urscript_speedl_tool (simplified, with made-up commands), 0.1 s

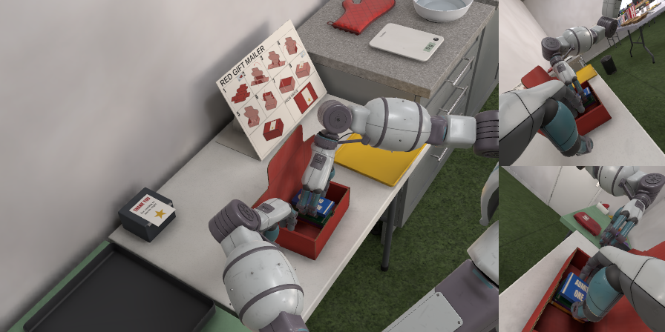R 88 1249 1136, -7 100 4, -52 0 -85, 50, tips 21 21 153, 30 91 154, 5 91 155. L -17 1193 972, 9 98 15, -52 17 -84, 59, tips 21 -18 153, 30 -98 154, 6 -98 155. Base. Camera 1338, -6 69 72, 100 8 0

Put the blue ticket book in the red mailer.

right: speedl(in_tool([0.002, 0.004, 0.069, 0.00, 0.00, 0.00]), a=5)
right: rq_move(180)
right: set_thumb([-0.001, -0.019, 0.004])
right: set_index([0.000, 0.010, 0.000])
right: set_middle([0.000, 0.000, 0.000])
left: speedl(in_tool([0.000, 0.000, 0.000, 0.00, 0.00, 0.00]), a=5)
left: rq_move(127)
left: set_thumb([0.000, 0.000, 0.000])
left: set_index([0.000, 0.000, 0.000])
left: set_middle([0.000, 0.000, 0.000])
set_base([0.000, 0.000, 0.00])
